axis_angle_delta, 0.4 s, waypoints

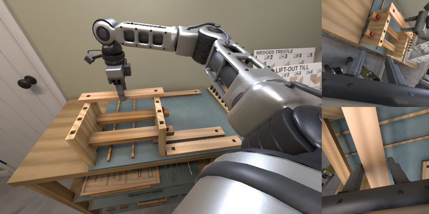R 499 -206 198, 0 0 -100, 84 -55 0, 53. L 436 162 326, 13 -68 -72, -33 -72 62, 44. Base. Camera 104 -56 461, 57 -51 -64, -66 -75 0

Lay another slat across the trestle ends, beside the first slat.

right position: 0.0 0.0 0.7; rotation: -0.21 -0.90 0.38 0.1
left position: 0.0 0.0 0.0
base: 0.0 0.0 0.0
